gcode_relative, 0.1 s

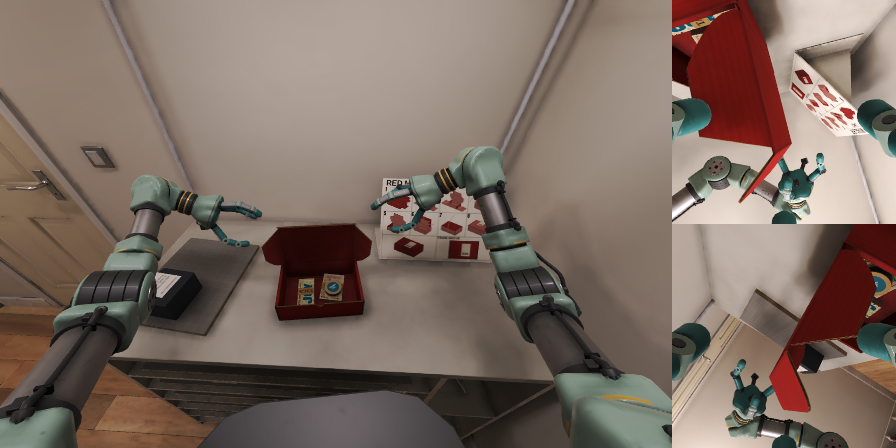R 618 -192 276, 23 74 -64, -97 21 -11, 98, tips 0 -57 147, 49 28 147, -49 28 147. L 646 193 233, 3 -87 -50, 97 14 -19, 97, tips 0 57 146, 49 -28 147, -49 -28 147. Base. Camera 114 -8 633, 79 -7 -62, -9 -100 0

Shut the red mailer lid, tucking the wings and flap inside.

T1 G91 G1 X4.2 Y2.7 Z-10.8 A2.7 B3.3 C0.7 S97.8
T2 G91 G1 X0.0 Y0.0 Z0.0 A0.0 B0.0 C0.0 S97.5
